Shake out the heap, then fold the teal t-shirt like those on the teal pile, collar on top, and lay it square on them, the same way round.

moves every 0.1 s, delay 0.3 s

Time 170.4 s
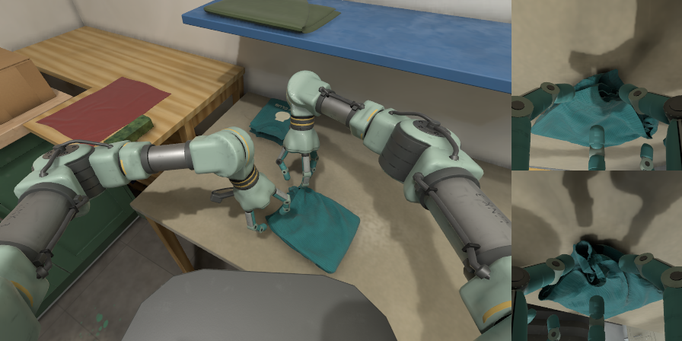C549 R531631359505593464592482464053t500465647i530517647m470517647e567568321 L508631330535594501451518585053t500535647i530483647m470483647e419580319 E503549

R501508495 L504508499
R501509495 L504509499500500499500e504513496
R500509495 L503509499
R500509494 L503509499
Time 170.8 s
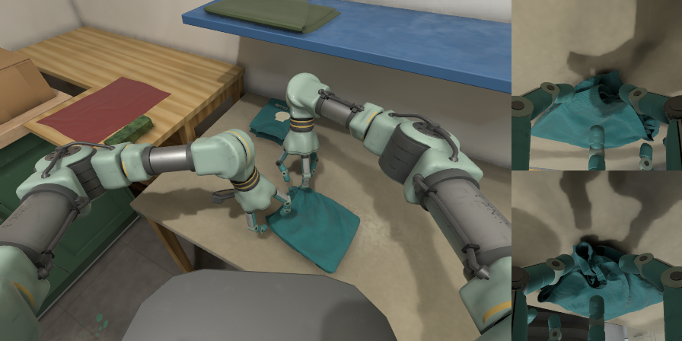C549 R531633358505593464592482465053t500465647i530517647m470517647e568570320 L509633330535594501451518585053t500535647i530483647m470483647e420582319 E503549

R500508494 L503508500
R500509494 L504509499
R500508495 L504509499
R501508495 L504508499
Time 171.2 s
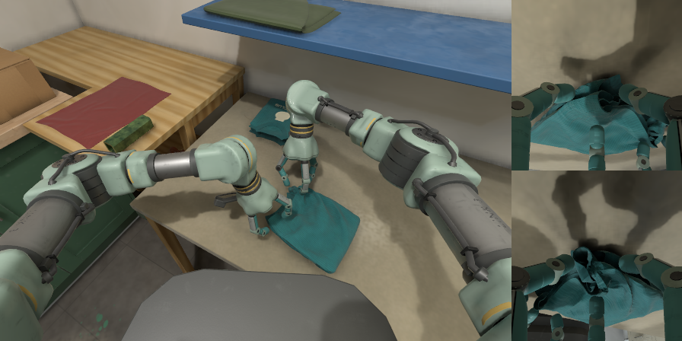C549 R532637357505593464592482464053t500465647i530517647m470517647e568573319 L511637330536593501451518585053t500535647i530483647m470483647e421586318 E503549

R501506496 L503506499
R500504496 L502504499
R500501497
hold
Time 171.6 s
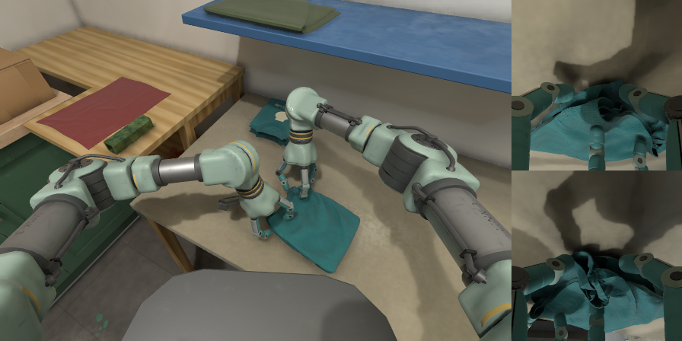C549 R532640355505593464592482464053t500465647i530517647m470517647e569575319 L512640330536593501451518585053t500535647i530483647m470483647e422588317 E503549

hold
hold
R500499499
R500500498 L500500499
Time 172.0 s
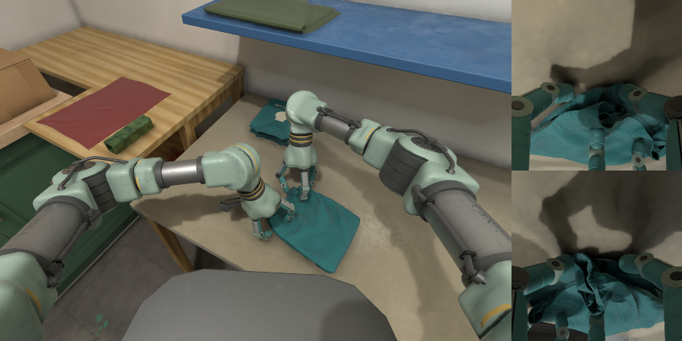C549 R532641355505593464592482464053t500465647i530517647m470517647e569575318 L512641330536593501451518585053t500535647i530483647m470483647e422589317 E503549

R500501498
R500502497
R501502497 L501500499
R501503497
hold
R501502497 L501500499
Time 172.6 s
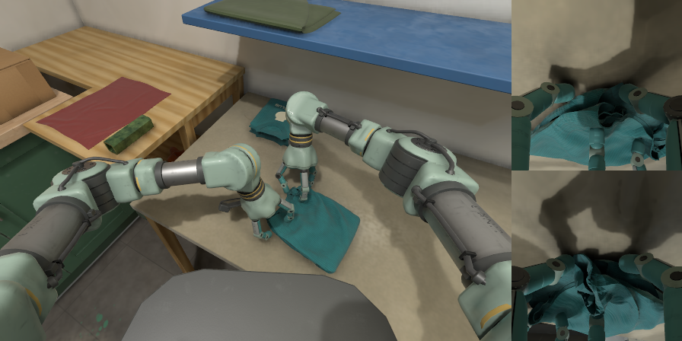C549 R532641355504593465592482464053t500466646i530517646m470517647e569576318 L512641330536593501451518585053t500535647i530483647m470483647e422589317 E503549

Rt500502500i498498500m502499500 Lt500499500i499500500m501500500
Rt500506499i492495498m509495498 L501501499t500493498i491505497m509505497
Rt500513496i484490494m517490493 Lt500486496i483510494m517510494
Rt500517494i479488491m522487490 Lt500482494i478512491m521512491
Rt500511497i488493496m513493495 Lt500489497i487507496m512507496
R500499498t500503501i497499501m503499501 L500499499t500497500i497502500m503502500
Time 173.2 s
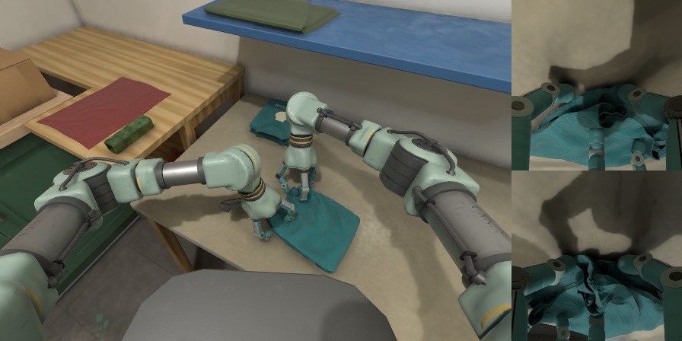C549 R531642355504594465592483464044t500469646i526515646m475515646e570576318 L512642330536593501451518585044t500531646i526485646m474485645e423589317 E503549

R500500498t500497503i505503504m496503504 L500500499t500504503i506497504m495497504
R500501498t500496503i506504504m494504504 Li507496505m494496505
R500502497t500498502i504502503m496502503 L501500499t500503502
R500503497 L501500499
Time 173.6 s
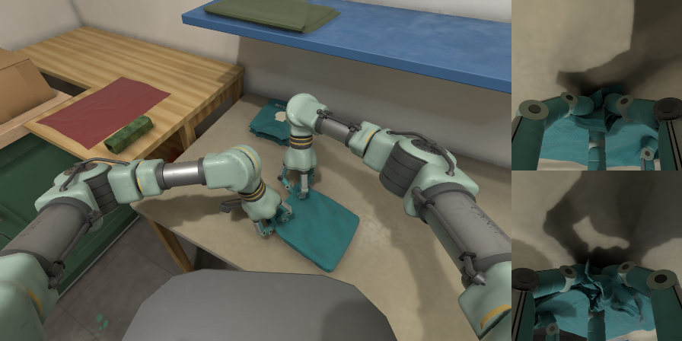C549 R532642354505593464592482464017t500481643i513508642m487507642e569576318 L512642330536593501451518585015t500518643i511493641m487493641e422589316 E503549

Ri501501501m499501501
R501502497t500497502 Lt500501501
Ri502500501 L501501500t500502502i501499501m498499501
Ri502501501m499501501
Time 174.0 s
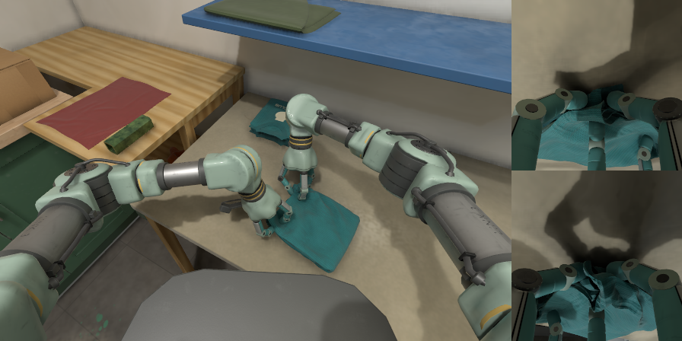C549 R532642355504594465592482464023t500481644i517511645m483510645e570577318 L513642330536593501451518585025t500520645i518490646m482490645e423590317 E503549

R501501497
hold
Rt500496502i502501501m499500500 Li501500500
R501502498t500495502i504502501m498501500 Lt500504501i502499500m498499500
Rt500492502i506503501m495503500 Lt500507502i506497501m495497501
Rt500490502i508504502m493504501 L501500499t500510502i507496501m494496501
Rt500489502i508504502 Lt500510502i507496501
R500502498t500488502i508504502 Lt500510502i507496501m497498500
Rt500488503i509504502 Lt500509502i506497501m498499500
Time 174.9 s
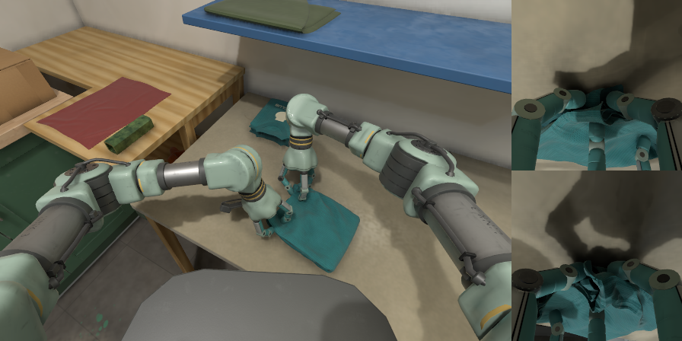C548 R532642355504593465592482464028t500480645i519512645m479512646e570577318 L513642330536593501451518585030t500521645i520488646m479488646e423590317 E503549

R500502499t500488503i510504502 L499502500t500509502i506498501
R500502499t500492503i505502502m501499500 Lt500504501i502500500m501501499
Rt500501500i495496499m508495497 Lt500497499i494504498m507504497
Rt500509498i486491495m516491493 L499502500500500500500t500491497i487508495m514508494
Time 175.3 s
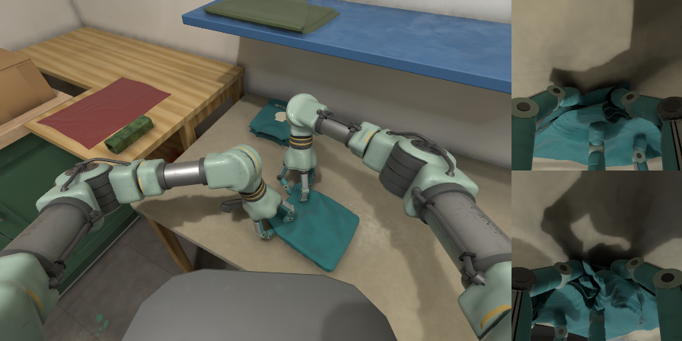C548 R532642355504594465592482464038t500474645i523514645m475515647e569577319 L513642331536593501451518585041t500527646i525485646m475485647e423589317 E503549

R500502499t500515495i479487490m521488489 Lt500485495i480512491m520511491
Rt500512497i485491493m515491493 Lt500487495i483510492m517510492
Rt500508498i490494496 Lt500492498i491506496m509505496
R500499497t500500501i499500501m503500501 L500500498t500501502i501499502m500499502
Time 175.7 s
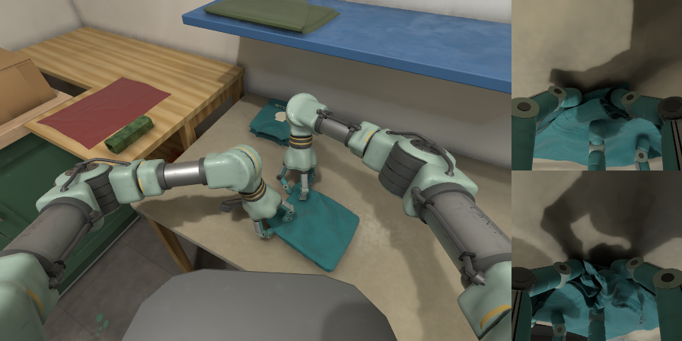C549 R532643355504593465592482464015t500481643i512507642m488507641e569577318 L513642330536593501451518585018t500519643i514492642m486492642e423590316 E503549

R500500497t500495503i504504504m497504504 Lt500505504i506495505m495496504
R500502497 L500501499t500505503m495496504
R500502497i502502502m498502502 Lt500503502m497497503
Rt500497502 Li501499501
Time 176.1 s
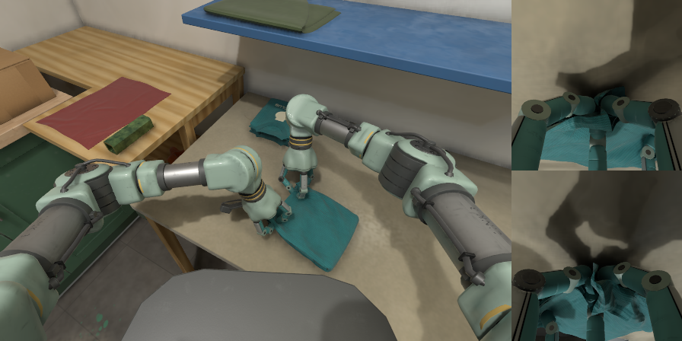C549 R532643355505593465592482464012t500484643i512506643m488506643e569577318 L513643330536593501451518585012t500515643i512494642m488494642e423590316 E503549

Ri501501501 L500501500i501500501
Rt500496503m499501501 Lt500503502
Rt500495503i503502502m498501501 Lt500504502i502500501m498499501
Rt500494503m498501501 Lt500505503i503499502m498498502
Ri505503503m497502502 Lt500502501i499501500m502501500
Rt500493504i506503503m497502502 Lt500498500i494504498m507504497
Ri507504503
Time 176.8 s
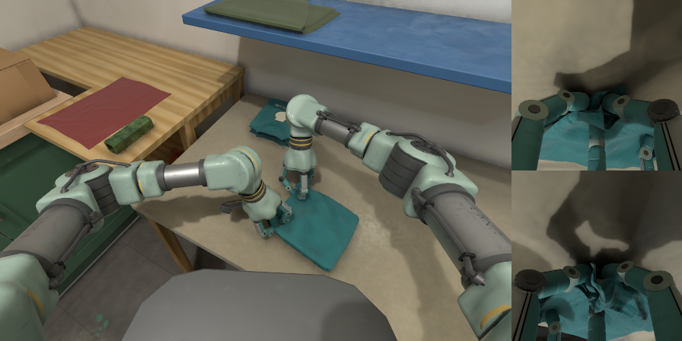C548 R532643355505594465592482464017t500484644i513508645m484509646e569577318 L513643330536593501451518585018t500516644i515491645m485491646e423590317 E503549

R500502498t500496504i503502503m501499500 Lt500498500
Rt500501500i495497498m509495496 Lt500493497i490506494m511506494
Rt500508497i487492493m518490491 L501502499t500492496i488507493m513507493
Rt500511495i483490490m519489489 Lt500493497i490505495m511506494
R501501498t500506497i489494494m512493493 L500500499t500496499i493504497m509504496
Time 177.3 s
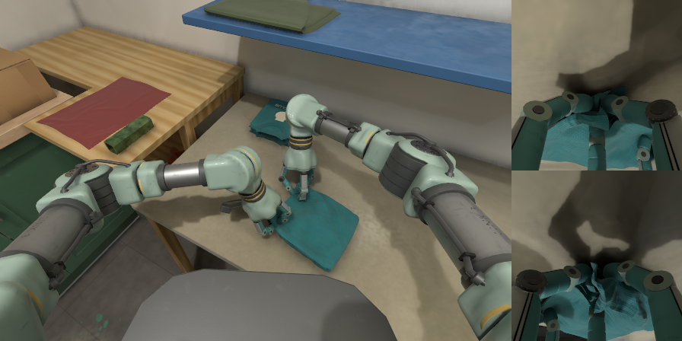C549 R532642355504594465592482464018t500485645i514509646m483510647e569577318 L513643331536593501451518585010t500513644i511494644m488494644e423590317 E503549

Rt500503499i493496497m509496496 L500500499t500497500i495503498m507503497
R501501498t500500501i496498499m506498498 L500501499t500498500i496502498m506503498
Rt500499501i498499500m504499499 Lt500499500i497501499m504501499
R501502498t500498501i499500500m502500499 Lt500501501i499500500m503501500
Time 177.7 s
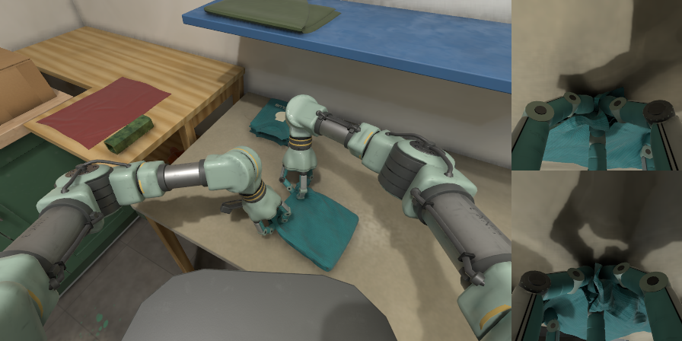C549 R531643355505593465592482464008t500488644i510506644m488506645e569577318 L513643330536593501451518585007t500511644i510495644m489495644e423590317 E503549

Ri500500501m502500500 Lt500502501i500500501m501500500
Ri498499500m503499499 Lt500501501i499501500m503501499
Rt500503499i493497497m509496496 Lt500497499i493504497m508503497
Rt500508497i487493493m515492492 Lt500494498i490505495m511505495
Rt500508496i487493492m515492491 Lm510505495
R501501498t500510495i485492490m517491489 Lt500493497i489506494m512506493
R501502498t500511494i483491489m519490488 Lt500488494i484509490m518509489
Li483510489m519510488
hold
L500502499t500488494
Li483510489
